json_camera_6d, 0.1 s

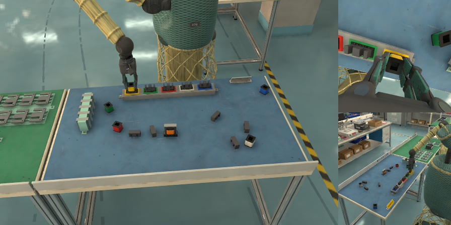R -205 -154 1512, 4 72 70, -100 7 -2, 36. Base. Camera 1027, -4 -71 -70
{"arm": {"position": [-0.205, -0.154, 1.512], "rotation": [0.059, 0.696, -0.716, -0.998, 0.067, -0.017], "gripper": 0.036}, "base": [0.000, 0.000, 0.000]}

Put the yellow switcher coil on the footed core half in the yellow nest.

{"arm": {"position": [-0.204, -0.153, 1.513], "rotation": [0.059, 0.696, -0.716, -0.998, 0.067, -0.017], "gripper": 0.050}, "base": [0.000, 0.000, 0.000]}
